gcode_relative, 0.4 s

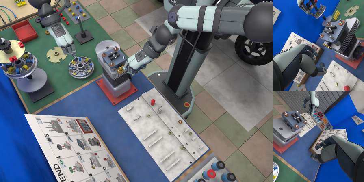R 614 -78 295, -1 0 -100, 0 100 0, 11, tips 13 23 105, 13 56 106, 5 37 63, -8 33 56. L 445 109 245, 0 0 -100, -96 27 0, 15, tips 14 -20 91, 14 -58 92, 5 -37 62, -8 -34 55. Base. Camera 723 452 880, -31 -37 -88, -80 59 4

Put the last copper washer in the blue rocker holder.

T1 G91 G1 X0.1 Y0.4 Z0.0 A0.0 B0.0 C0.0 S10.4
T2 G91 G1 X-26.7 Y61.7 Z-48.8 A0.0 B0.0 C-11.1 S15.3
